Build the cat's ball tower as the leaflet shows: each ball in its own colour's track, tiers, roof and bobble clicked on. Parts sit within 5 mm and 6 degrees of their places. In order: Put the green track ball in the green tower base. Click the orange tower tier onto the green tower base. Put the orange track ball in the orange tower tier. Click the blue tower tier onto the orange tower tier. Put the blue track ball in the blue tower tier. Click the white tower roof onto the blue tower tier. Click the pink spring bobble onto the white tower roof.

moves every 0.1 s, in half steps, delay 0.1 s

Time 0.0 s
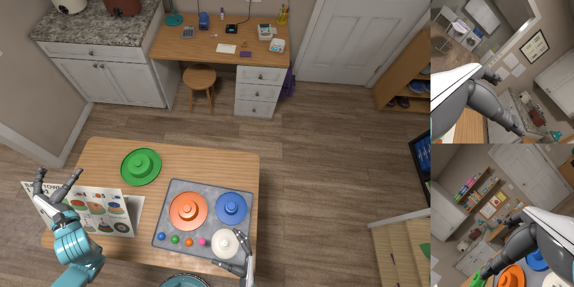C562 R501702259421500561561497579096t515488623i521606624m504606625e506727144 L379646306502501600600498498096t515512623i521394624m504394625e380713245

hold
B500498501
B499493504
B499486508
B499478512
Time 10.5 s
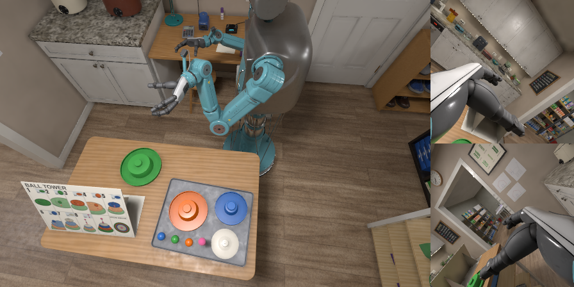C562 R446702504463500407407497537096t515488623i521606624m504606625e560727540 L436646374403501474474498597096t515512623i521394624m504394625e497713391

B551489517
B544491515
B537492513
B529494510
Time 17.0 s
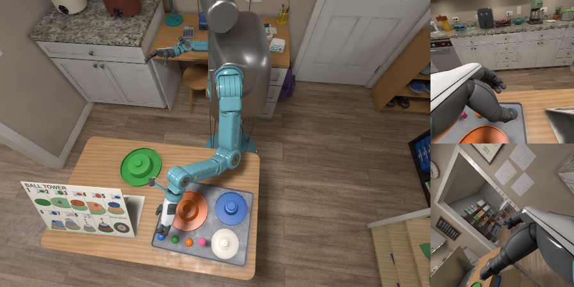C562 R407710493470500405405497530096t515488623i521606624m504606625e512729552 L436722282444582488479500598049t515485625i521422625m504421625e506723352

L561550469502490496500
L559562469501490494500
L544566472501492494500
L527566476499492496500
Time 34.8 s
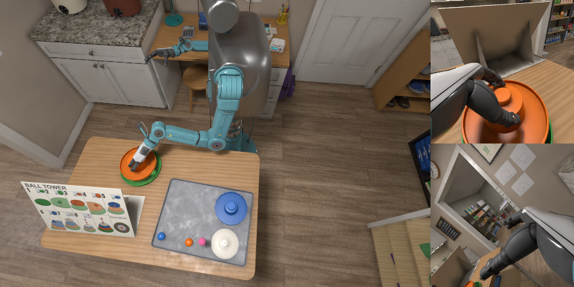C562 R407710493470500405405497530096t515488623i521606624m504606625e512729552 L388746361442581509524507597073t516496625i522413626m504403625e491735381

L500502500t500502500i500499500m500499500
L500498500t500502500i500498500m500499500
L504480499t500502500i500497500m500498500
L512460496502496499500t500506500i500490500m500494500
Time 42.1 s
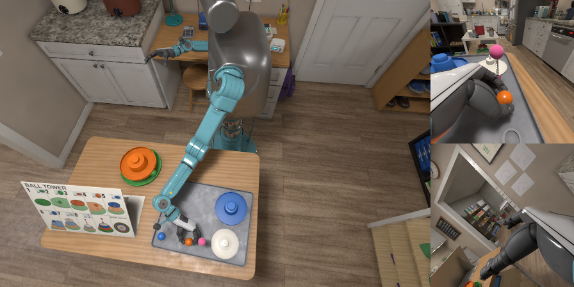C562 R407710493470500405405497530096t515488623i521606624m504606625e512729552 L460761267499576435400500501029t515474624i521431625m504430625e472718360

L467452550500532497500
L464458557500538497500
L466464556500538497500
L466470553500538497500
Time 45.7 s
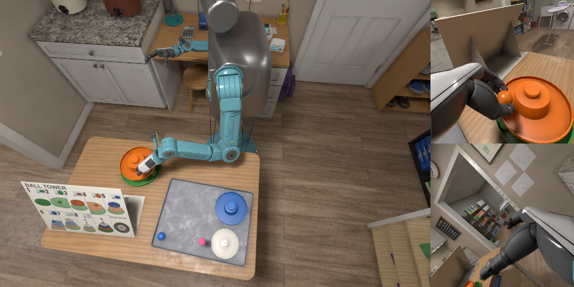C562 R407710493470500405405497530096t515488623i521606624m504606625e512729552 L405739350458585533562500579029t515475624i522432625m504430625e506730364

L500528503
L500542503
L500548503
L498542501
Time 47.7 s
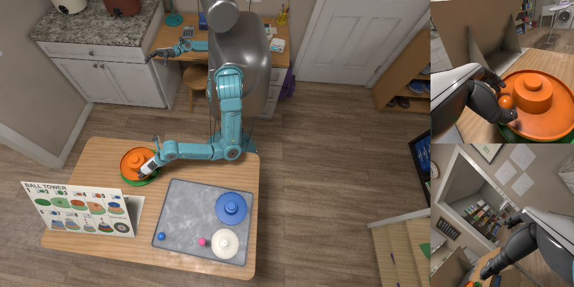C562 R407710493470500405405497530096t515488623i521606624m504606625e512729552 L405745349457585532560500580060t515490624i522416625m504415625e508731367

L541450457502466499500t500507500m500494500
L546460451499464498500i500498500
L549472451499462498500
L548478454502462499500
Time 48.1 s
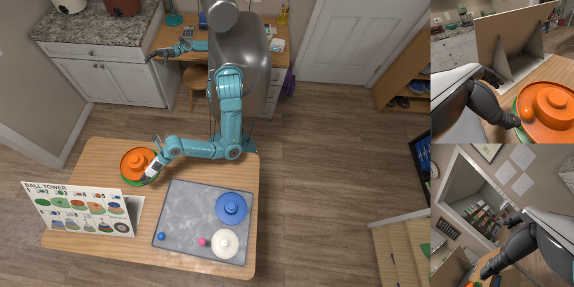C562 R407710493470500405405497530096t515488623i521606624m504606625e512729552 L413735339451585520538500592079t515500624i521406625m504406625e508732368

L546482458502462499500
L546484461500462497500e501502504
L544488465499462498500e500502503
L545488466499462498500e497502507
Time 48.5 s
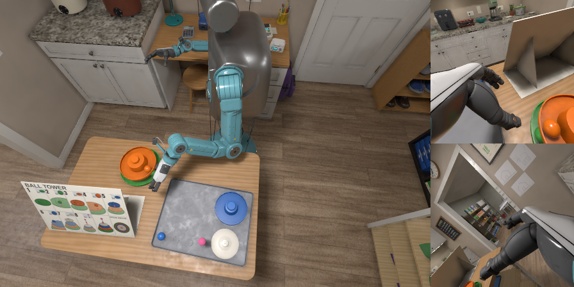C562 R407710493470500405405497530096t515488623i521606624m504606625e512729552 L423731330448585507511499599079t515500624i521406625m504406625e508732369

L544490469502462499500e494504509
L544490472502464499500
L545494473500464497500
L546494475499462498500
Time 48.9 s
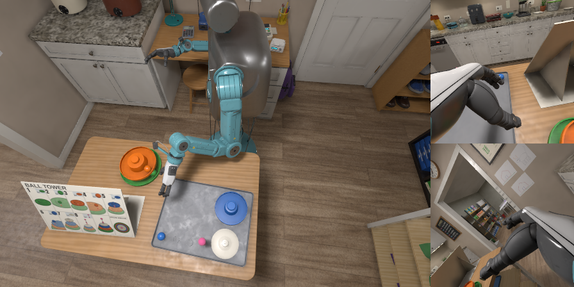C562 R407710493470500405405497530096t515488623i521606624m504606625e512729552 L433729323448585493484498599079t515500624i521406625m504406625e508733371

L546494478499462498500
L545494481502462499500
L546496482502462499500
L546496482500462497500e484504511
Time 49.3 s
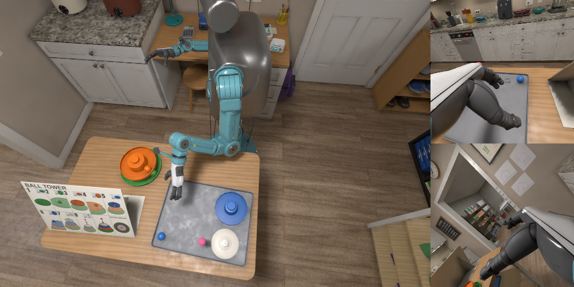C562 R407710493470500405405497530096t515488623i521606624m504606625e512729552 L442728317453586480457498590079t515500624i521406625m504406625e506734373

L546498485500462497500e476506522
L548500488500462497500e479504519
L549500490499462498500e487502509
L549500490500462500500
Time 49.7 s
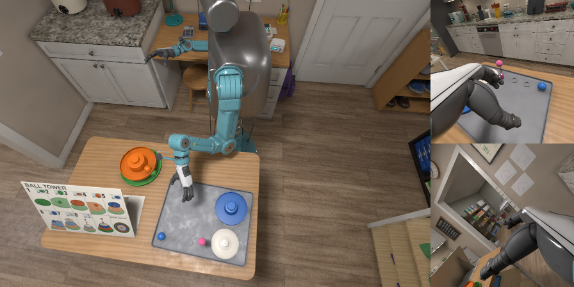C562 R407710493470500405405497530096t515488623i521606624m504606625e512729552 L452728314460586469436498577079t515500624i521406625m504406625e502735377

L549500493502464499500
L550500494502464499500e475502517
L551502496500462497500e465504530
L551504496500462497500e463502531
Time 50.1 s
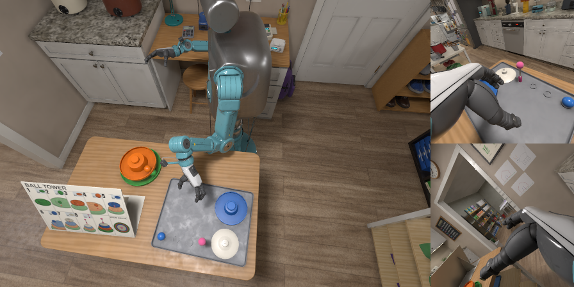C562 R407710493470500405405497530096t515488623i521606624m504606625e512729552 L464728312471586459416498554079t515500624i521406625m504406625e499735379

L552504498500462497500e468500525
L554504501499462498500e473498521
L556506503499462498500e477498519
L557508504502462499500e477498516
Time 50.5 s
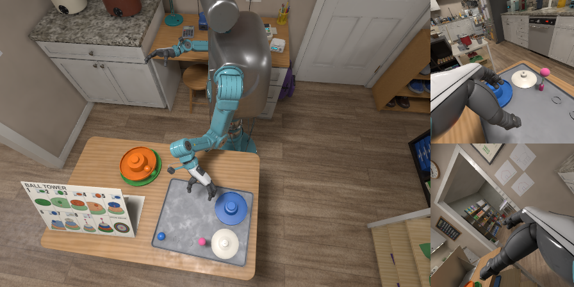C562 R407710493470500405405497530096t515488623i521606624m504606625e512729552 L476728311484587453404499529079t515500624i521406625m504406625e492735384

L559510505502462499500e471496518
L561512503502462499500e463494524
L565516506500462497500e458490524
L568520506500462497500e463490521
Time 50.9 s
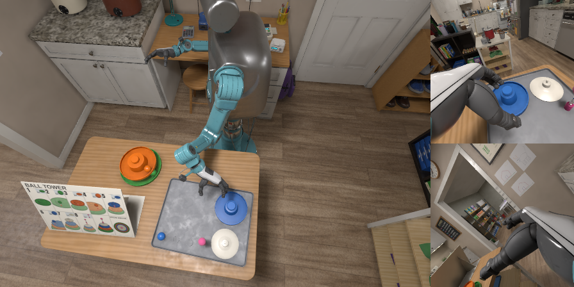C562 R407710493470500405405497530096t515488623i521606624m504606625e512729552 L489731312498587451400499501079t515500624i521406625m504406625e486734388

L569528505499464498500e475494513
L566536503499468498500e489498505
L548538498500474497500
L527534493500482500500e494496499
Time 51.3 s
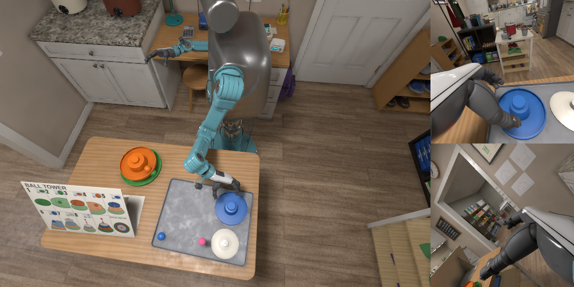C562 R407710493470500405405497530096t515488623i521606624m504606625e512729552 L503736312510587452402499479079t515500624i521406625m504406625e480733392

L513522494500492500500e491494501
hold
hold
hold
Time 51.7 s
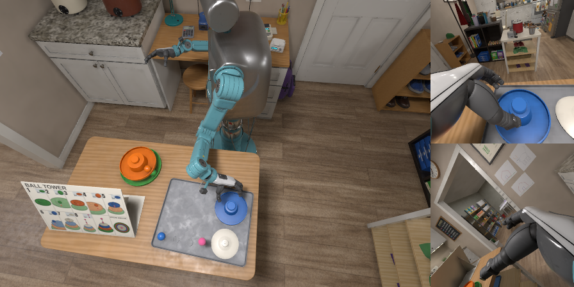C562 R407710493470500405405497530096t515488623i521606624m504606625e512729552 L507741311514587453404500471079t515500624i521406625m504406625e479732392

L501512494t500497500i500503500m500503500
L502528489t500495500i500502500m500501500
L506544484t500489501i500506501m500503500
L505556479t500497500i500502500m500501500
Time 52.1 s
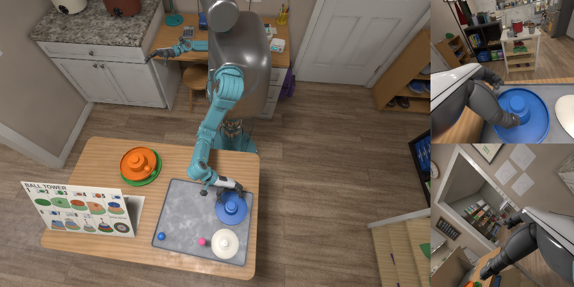C562 R407710493470500405405497530096t515488623i521606624m504606625e512729552 L507745310514587453404500471074t515497624i521408625m504408625e480732392

L507558478t500502500m500502500
L505554479
L504542485i500499500
L503528490
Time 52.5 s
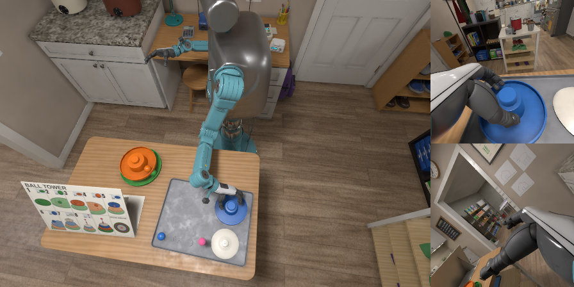C562 R407710493470500405405497530096t515488623i521606624m504606625e512729552 L508757305514587454404500471071t515496624i521410625m504410625e482733391

L502514496
hold
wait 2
Lt500495500i500505500m500506500
Lt500489500i500511500m500511500
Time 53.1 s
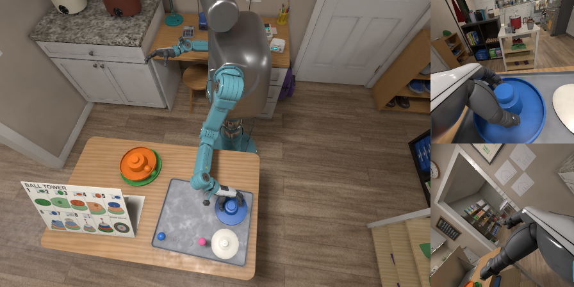C562 R407710493470500405405497530096t515488623i521606624m504606625e512729552 L508760305514587453404500471072t515496624i521410626m504410625e483733391

Lt500488500i500511500m500512500
Lt500489500i500511500m500512500
Lt500494500i500503500m500501500
Lt501478497i500511498m500505498
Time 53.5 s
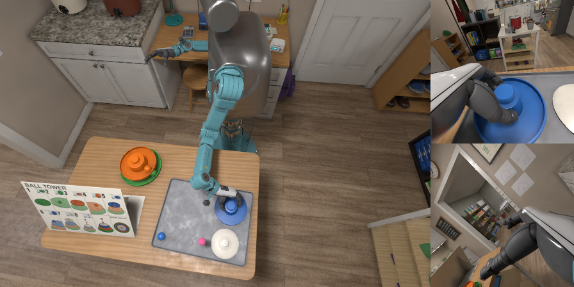C562 R407710493470500405405497530096t515488623i521606624m504606625e512729552 L508760305514587453404500471056t515490625i521420626m504419626e483733391

Lt503462491i499520496m500510497
Lt503459489i499525495m500513497
L500490500t503458488i499527494m501516497
L500472500i499528493m501517496
L488456504500504500500
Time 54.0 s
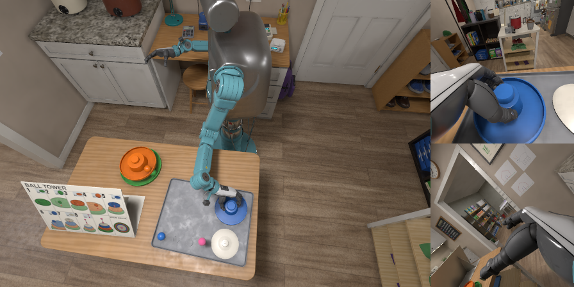C562 R407710493470500405405497530096t515488623i521606624m504606625e512729552 L508759305514587454404500471053t515487625i521420625m504419625e483733391

L469450515500512500500e499502508
L446450524500520500500e518508519
L425452533500528500500e538514520
L417458539500534500500e550516516
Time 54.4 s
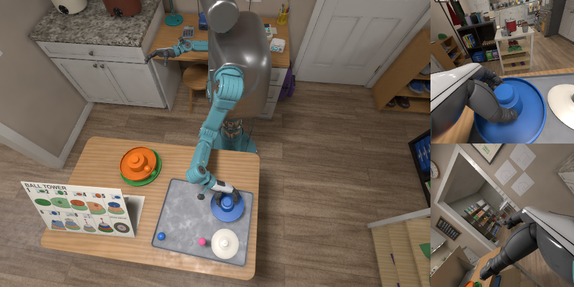C562 R407710493470500405405497530096t515488623i521606624m504606625e512729552 L504750307511587453403500477053t515487625i522420625m504419625e483734392

L417466539500538500500e555516505
L420470536500540500500e544510501
L424474534500540500500e530506498
L428476533501538502500e514502502
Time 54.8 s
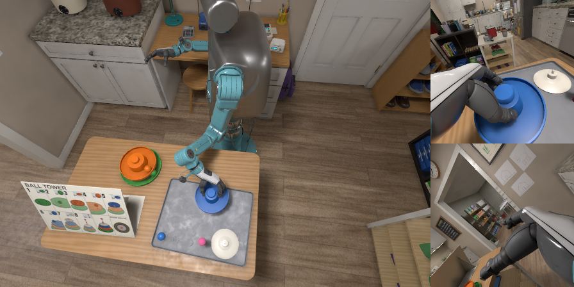C562 R407710493470500405405497530096t515488623i521606624m504606625e512729552 L484741316498587451400500506053t515487625i522420625m504419625e493737394

L431478531501538502500e507500503
L433480530500540500500e503500505
L435480529500540500500e499500506
L436482528501538502500e495498506
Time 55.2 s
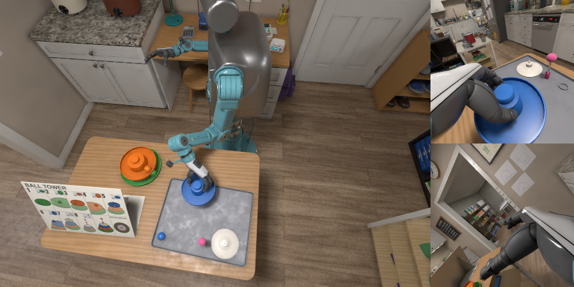C562 R407710493470500405405497530096t515488623i521606624m504606625e512729552 L469736323484587453406500533053t515487625i522420625m504419625e496737395

L436482528501538502500e493498505
L436484528500538500500e494498502
L437484525500538500500
L437484525500538500500
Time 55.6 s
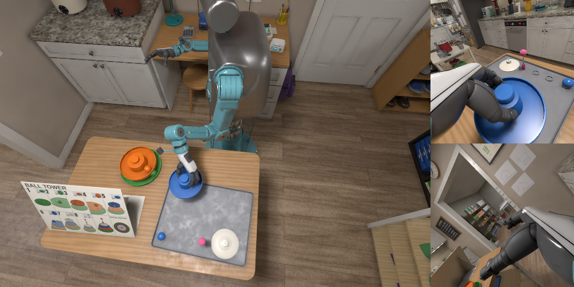C562 R407710493470500405405497530096t515488623i521606624m504606625e512729552 L455733329472587460419500558053t515487625i522420625m504419625e495737396

L438486526500540500500
L436486528501540502500
L436486528501538502500
L435486526500538500500e488498489
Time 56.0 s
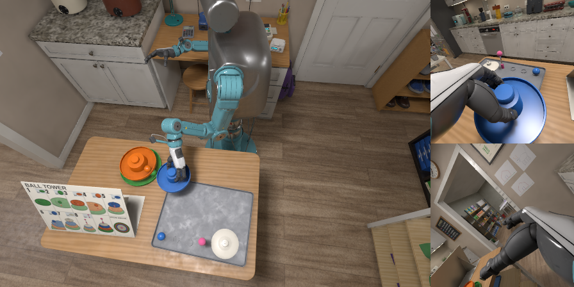C562 R407710493470500405405497530096t515488623i521606624m504606625e512729552 L441730336462587470439500579053t515487625i522420625m504419625e492736396

L434488527500538500500e491496480
L432490528501538502500e487496475
L430490529501538502500e482496481
L426492530500538500500e476494487
